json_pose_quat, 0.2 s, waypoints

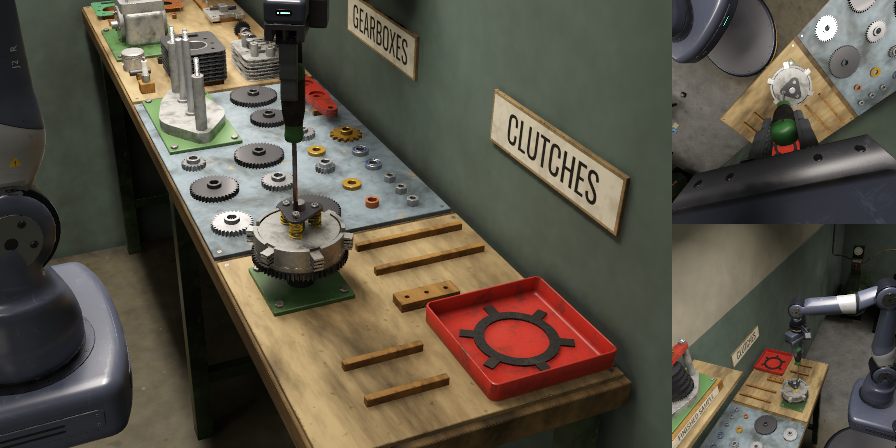R 428 82 312, -1 0 -100, 46 89 -1, 31. Base. Camera 83 -880 715, 33 79 -51, 92 -39 0
{"arm": {"position": [0.428, 0.082, 0.312], "rotation": [0.005, -0.238, -0.971, 0.003], "gripper": 0.031}, "base": [0.000, 0.000, 0.000]}

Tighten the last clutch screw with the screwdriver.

{"arm": {"position": [0.429, 0.082, 0.308], "rotation": [0.005, -0.253, -0.967, 0.003], "gripper": 0.021}}
